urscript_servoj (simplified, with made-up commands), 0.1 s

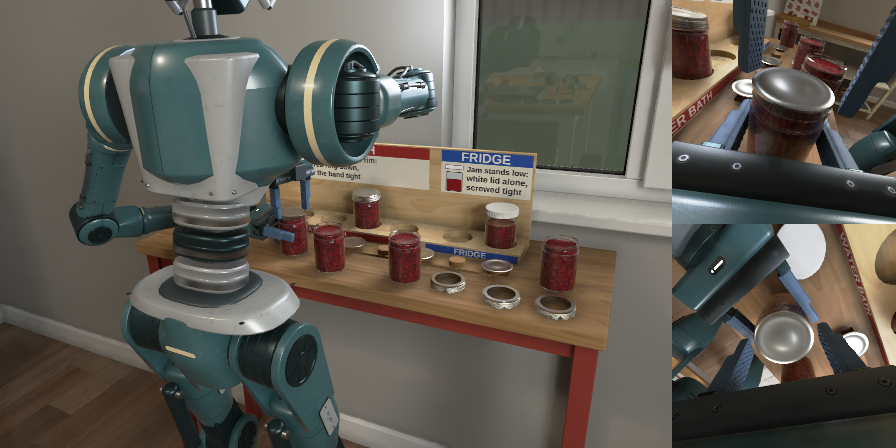R joints 86 1 -102 96 -95 78 -155, 347 82 113, -1 0 -100, 95 -32 -1, 74. L joints -4 33 -22 101 111 -59 89, 346 74 59, 10 -98 -18, -99 -10 0, 67. Torso joints 475. Base. Camera -656 -590 531, 82 45 -36, 47 -88 -5
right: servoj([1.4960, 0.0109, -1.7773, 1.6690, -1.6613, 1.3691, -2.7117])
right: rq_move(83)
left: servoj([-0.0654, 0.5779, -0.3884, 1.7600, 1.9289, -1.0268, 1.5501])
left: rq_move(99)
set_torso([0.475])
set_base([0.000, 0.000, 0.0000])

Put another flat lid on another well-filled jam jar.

right: servoj([1.5035, 0.0173, -1.7711, 1.6787, -1.6553, 1.3748, -2.7015])
left: servoj([-0.0660, 0.5790, -0.3880, 1.7621, 1.9301, -1.0265, 1.5500])
left: rq_move(122)
